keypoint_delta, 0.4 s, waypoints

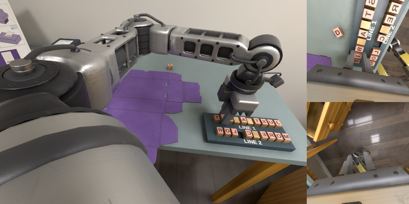R 403 273 -246, 0 100 0, -12 0 -99, 34. L 221 347 273, 0 100 0, -13 0 -99, 21. Base. Head 54 46. Camera 386, 0 72 70, 100 0 0

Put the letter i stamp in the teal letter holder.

R500500501500500500500500500 L500506500503500521497500479 B500500500
